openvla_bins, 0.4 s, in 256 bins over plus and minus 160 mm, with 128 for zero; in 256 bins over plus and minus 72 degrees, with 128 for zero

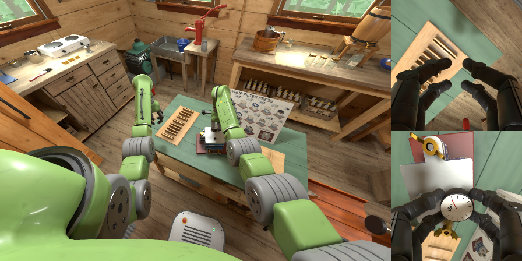R 122 -23 845, 0 60 80, 7 -80 60, 33, tips 19 -24 146, 18 25 146, -18 24 146, -18 -24 146. L -241 -61 809, 0 59 80, -97 18 -14, 14, tips 18 15 146, 18 -15 146, -18 -15 147, -18 15 147. Base. Camera 834, 0 -59 -80

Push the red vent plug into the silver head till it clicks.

128 128 128 128 128 128 81 128 125 128 128 131 128 128 131 127 128 125 128 128 128 128 128 128 128 29 128 128 128 128 128 128 128 128 128 128 128 128 128 128 128
